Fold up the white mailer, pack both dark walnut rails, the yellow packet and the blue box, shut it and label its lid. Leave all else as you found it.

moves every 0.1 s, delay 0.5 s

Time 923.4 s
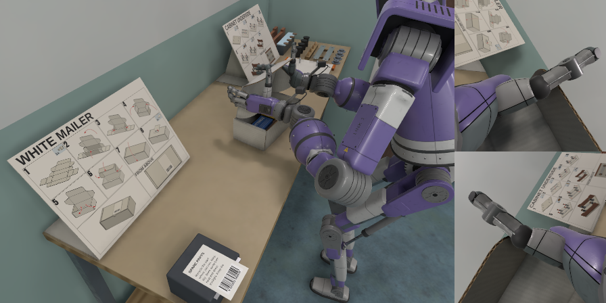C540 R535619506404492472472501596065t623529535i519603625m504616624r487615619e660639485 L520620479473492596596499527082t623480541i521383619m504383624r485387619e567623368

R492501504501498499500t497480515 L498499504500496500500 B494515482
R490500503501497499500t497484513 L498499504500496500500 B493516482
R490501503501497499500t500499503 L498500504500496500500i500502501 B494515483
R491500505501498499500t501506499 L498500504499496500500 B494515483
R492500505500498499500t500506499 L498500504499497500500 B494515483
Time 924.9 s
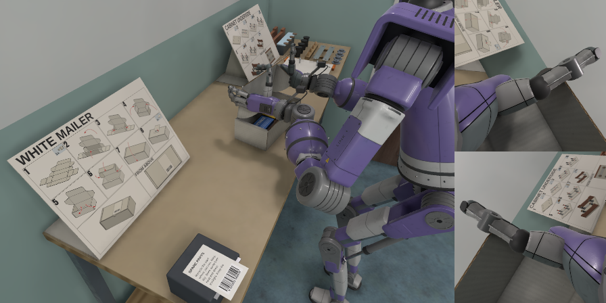C540 R535619506404493473473501596074t622521543i519603625m504616624r487615619e659640483 L520619480474493596596499526082t623480541i521383619m504383624r485387619e556629368

L500500501
Le497499502
hold
hold
R504497501496500503500 L499497497504503497500
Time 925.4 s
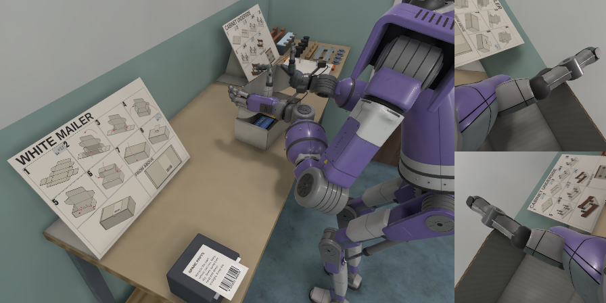C540 R535619506404493473473501596067t623528540i519603625m504616624r487615619e659639482 L520619480474493596596499526082t623480541i521383619m504383624r485387619e556630368

R508494501491500506500 L498494493509507494500
R510493501489501507500t501491501 L497493491511508493500
R510493501489501507500 L497493491511508493500
R510493502488500507500 L496492491511508494500
R506495501t500497500 L498495494507505496500
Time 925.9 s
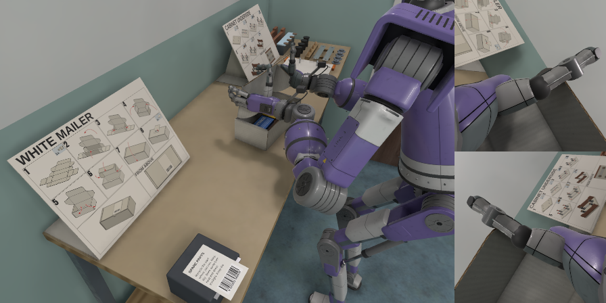C540 R535619506404493473473501596066t623528540i519603625m504616624r487615619e659639482 L520619480473493596596499527082t623480541i521384619m504383624r485387619e555629368

R503498501 L499498498503502498500
R500500501500501500500
R500500500
hold
R500500500 L500500500
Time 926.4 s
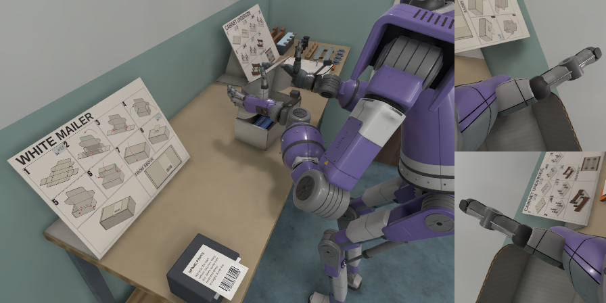C540 R540616507405479475472513595074t623521541i519603625m504616624r487615619e662640476 L519616476483480597598486514081t623480541i521385620m504383624r485387619e553625361

R501499500499500501500 L500499499501501499500
R503498500496500502500 L499498497504503498500
R504496500493499504500 L499496496507503496500
R504493501490499507500 L499493495510503494500
R503493501491499507500 L500493497509502495500
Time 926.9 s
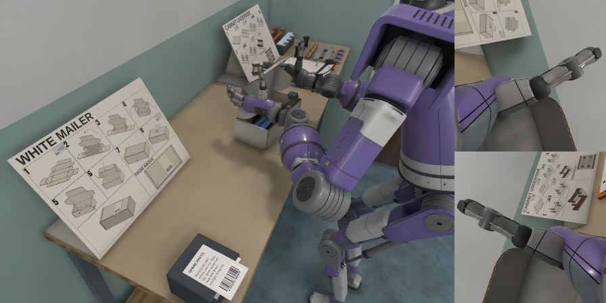C540 R541615507406476476472516595076t623519541i519603625m504616624r487615619e662640475 L519615475486476596598483510081t623480541i521385620m504383624r485387619e553625360

R500496499 L501497501505501497500
R499499498 L501499502502500499500
hold
hold
R499500499 L500500501
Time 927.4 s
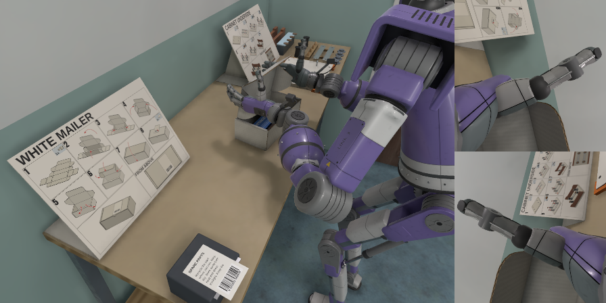C540 R542613507408468478470523593076t623519541i519603625m504616624r487615619e662640473 L519613474488469594597477504081t623480541i521385620m504383624r485387619e553624358

R498500498 L501501502
R498500497 L502501503
hold
R499500498 L501500501
Rr499499501
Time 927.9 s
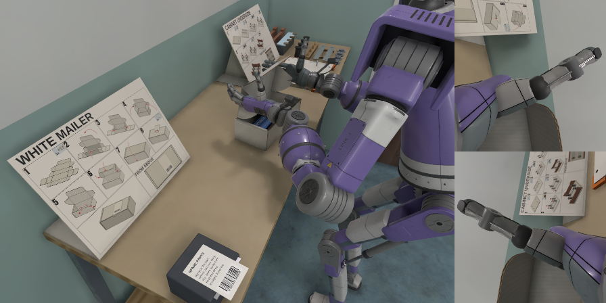C540 R542612507409465479469525591076t623519541i519603625m504616624r487615619e662640471 L519612474488464593597474502081t623480541i521385620m504383624r485387619e554625358

hold
Rr499498502
R499501498r499497502 L501500501500499500500
R499501496499502501500r499496502 L503501502500498500500
R501503494r499495502 L506503500
R504505492499502500500 L508505498501498500500
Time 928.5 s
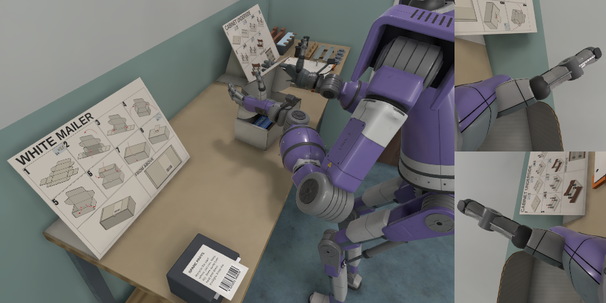C540 R542612506409465479469525592076t623519541i519603625m504616624r487616618e661640471 L520612474488464593597475502081t623480541i521385620m504383624r485387619e554625359

R506507492r497496501 L509507496
R506509493498501501500r496497500 L508509496502500498500
R505510494497500502500r495499499 L507510496
R505511494497499502500r495502499 L507511497502502498500
R505511495498497501500r496503499 L507511497501502499500
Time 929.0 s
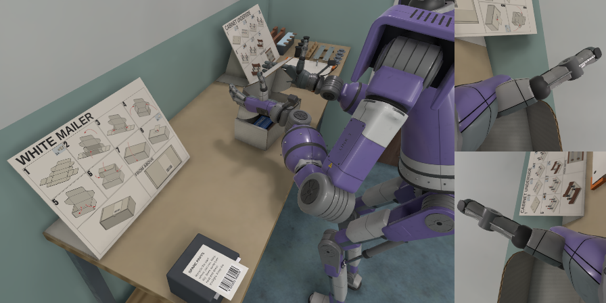C540 R543613505409465480471525592076t623519541i519603625m504616624r488615619e661640467 L521613474487465593597475505081t623480541i521385620m504383624r486386619e556626360

R504510496498497501500r498501501 L506510497501503499500
R502508497r500498503 L504508499
Rr501495504
Rr501492504
Rr500489505
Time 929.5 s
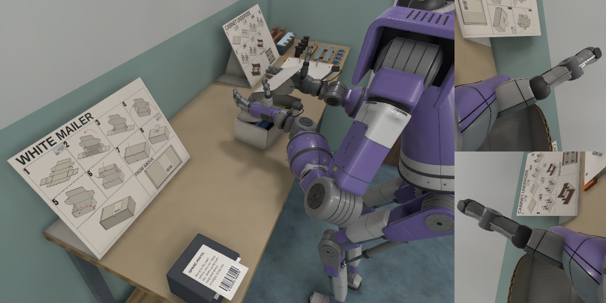C540 R546616503409464481471525592076t623519541i519603625m504616624r485615618e664639461 L524616472486464592597475504081t623480541i521385620m504383624r486385619e559627358

R499501497498499500500r498489504 L502502501501501498500
R501505496498497500500r495491503 L503506500500503499500r498501501
R503509494499495500500r493495501 L505510499500506499500
R505512493501492499500r491499499 L507512498498509500500
R505513492502489497500r491504497 L508512497496512501500
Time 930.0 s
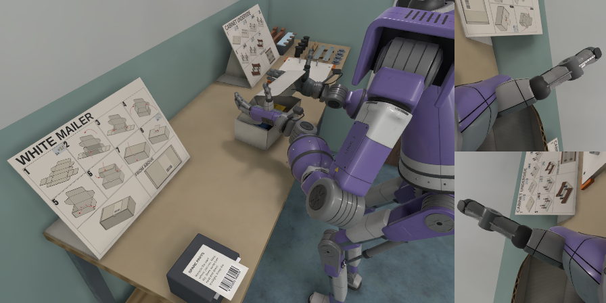C540 R547619502409464479469525592076t623519541i519603625m504616624r488617619e666639461 L525619471488464592597475502081t623480541i521385620m504383624r487385619e560626356

R505512492503487496500r490507497 L509511498495513503500
R505510493504488496500r493507498 L509509498495512503500r498502501
R503508495r496501501 L507506500
Rr499496503
Rr502491505 L502501502501501499500
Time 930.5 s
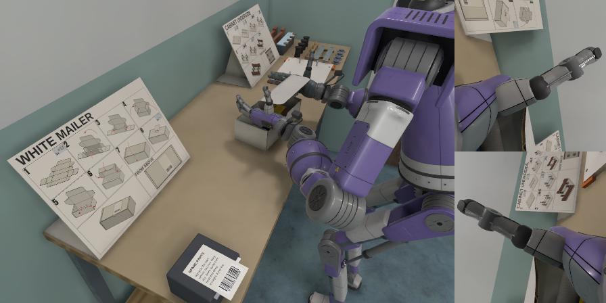C540 R549622501410467471462522590076t623519541i519603625m504616624r486612619e669638465 L527622469497466594597477495081t623480541i521385620m504383624r488384618e558624353

hold
Lr498502501
hold
R500500500500500500500 L500500500500500500500
hold
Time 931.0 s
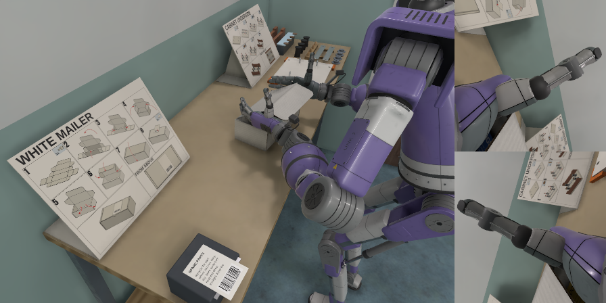C540 R551625498413473458453518586076t623519541i519603625m504616624r485621616e676635479 L530625468510473596597481485081t623480541i521385620m504383624r489383618e554619349

hold
Rr500495502
Rr500494503
R499500498r501494503 Lr498502501
R499501495497499500500r500495503 L502501502501502498500
R498501494496498501500 L504502503502502497500
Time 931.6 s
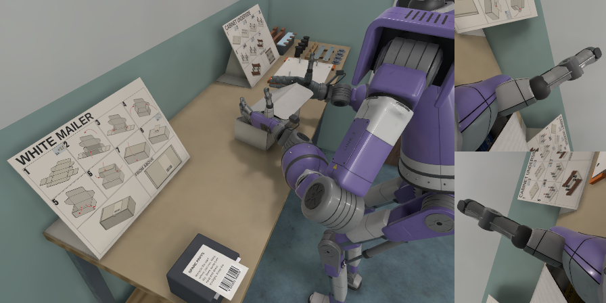C540 R552625499413474458453517587076t623519541i519603625m504616624r487616619e676635479 L530625468509474596597482485081t623480541i521385620m504383624r488384618e554619348

R498501494
Lr498502501
Rr498495502
L502501502501502498500
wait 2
R499485514499500499500t494490522i502497501m500487502r497492502 L500498500499507502500r498502501
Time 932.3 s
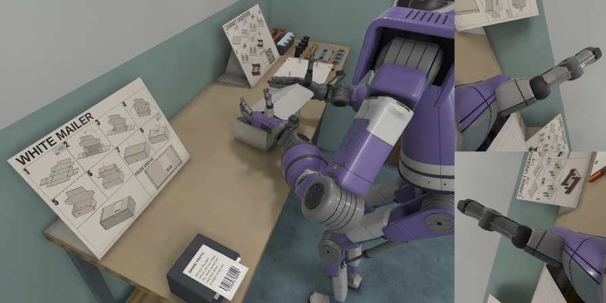C540 R552625499413473458452519586076t623519541i519603625m504616624r490615620e676635479 L530625468510472596597481484081t623480541i521385620m504383624r489382617e555619349

R501471531501502498500t475479549i502492500m500481501 L497496498496513506500
R499468533506505494500t448476566i502489500m500481501 L494495496494516509500
R496475522510507491500t422485559i501490499m500489500r500499500 L493496495493515509500
R493478511513506488500t414499536i500490499m500489500 L493495493493515510500
R492480506514504487500i500488500m500488500 L493495493493515510500
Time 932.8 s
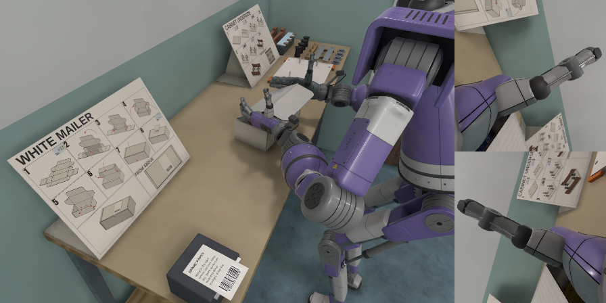C540 R552625498413473458453519586076t623519542i519603625m504616624r490615620e676635479 L531625468511473596597481483081t623480541i521385620m504383624r490382617e554619349

R492483503515501487500i500487500m500488500e490476549 L493495495493515510500
R493486500514499487500t492504500i500494500m500488500e489475546 L492496496493515510500
R494488497514498488500t499508500i500496500m500495500e487476540 L489504498493513508500
R494490494514497488500t500513500m500495500e484477534 L485513500493511506500
R493490492515496488500t500512500 L483519503492510506500
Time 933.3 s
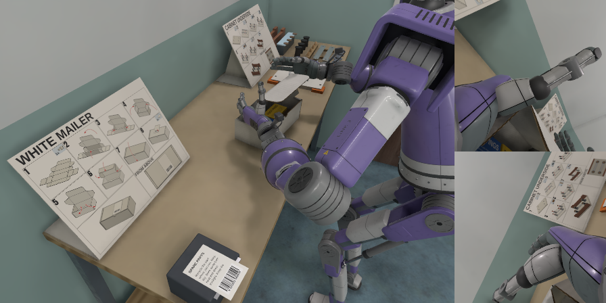C540 R550612510407492463463512592079t532495624i521587625m504591625r487607622e676629499 L529623466540488591591494460081t623480541i521385620m504383624r488384618e544606345

R493491490515495487500t500512500 L484520504492509506500
R492492488515494487500t500503500i500497500m500498500r500499500 L489522502495507504500
R492492486514494488500t501512499i500491499m500495499r500498501 L495524499498505501500
R492493484514493488500t500502500i500500501m500499500r500495500 L498526498499504500500
R492494482513492488500t500501500i500502500r500490500 L499525498499503500500
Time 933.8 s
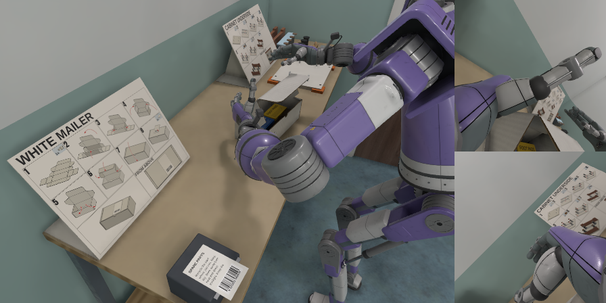C540 R546606509410522463461496592055t515507624i521577625m504578625r488607622e670618521 L524626464560505580580500440081t623480541i521385620m504383624r488384618e532593347

R491495481513491489500t499498501i500505501m500503501r500477501e468488511 L500517499500502500500
R492495480513491489500e467488509 L500506500500501500500
R492496479513491489500i500501500m500501500r500483500e465489507
R493497478512491489500t500501500r500491499
R492498478512490489500 L500501500
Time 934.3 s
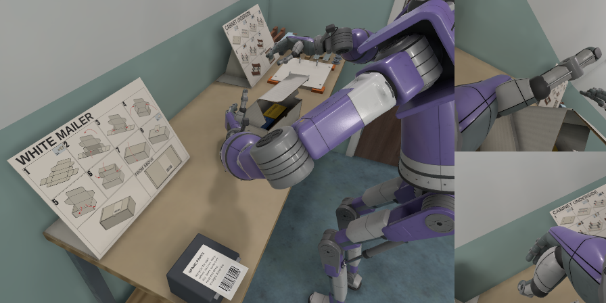C540 R543604502421550464450483585040t515519624i521573625m504574625r488603622e657610531 L520639464568513572573499432081t623480541i521385620m504383624r488384618e527593355

R492497477513490489500r500498499
R492498477512490490500
R492499476512490490500
R492500476511490490500
R493500475512490490500
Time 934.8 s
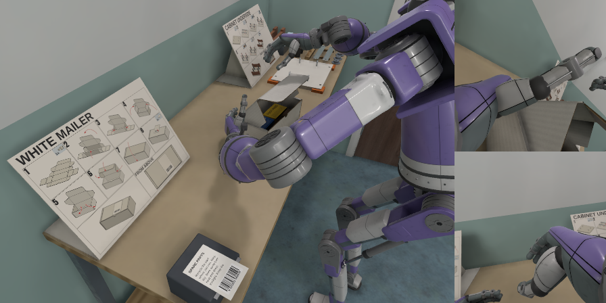C540 R539603491439572467434477571044t515517625i521576626m504576625r488578622e640605535 L520642464569513571572499431081t623480541i521385620m504383624r488384618e527595357

R492500474512489489500e461482491
R492500473512489488500
R492501474512490489500
R494501476511491490500
R496500483508494492500
